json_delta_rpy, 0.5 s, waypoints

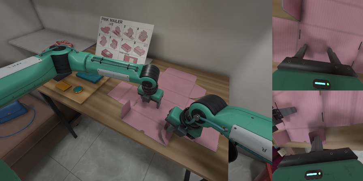R 515 -151 55, 7 34 -94, 2 -94 -34, 0. L 630 -8 17, 22 0 -98, -1 -100 0, 74. Base. Camera 228 -169 523, 61 38 -70, 53 -85 0

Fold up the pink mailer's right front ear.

{"right": {"position": {"x": 0.5, "y": 19.0, "z": -29.8}, "rotation": {"roll": 0.1, "pitch": -2.3, "yaw": 0.0}}, "left": {"position": {"x": -0.2, "y": -0.1, "z": -11.8}, "rotation": {"roll": -0.4, "pitch": 0.4, "yaw": 0.2}}}
